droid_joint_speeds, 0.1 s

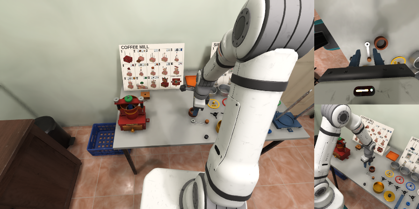R joints 1 23 125 0 32 -85, 477 -8 113, 0 0 -100, 99 -11 0, 36. Torso joints 485. Base. Camera 0 156 731, 63 5 -78, 8 -100 0

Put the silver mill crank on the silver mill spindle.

[0.06, 0.30, 0.03, 0.07, -0.36, -0.18, 0.68, 0.001, 0.000, 0.000, 0.00]
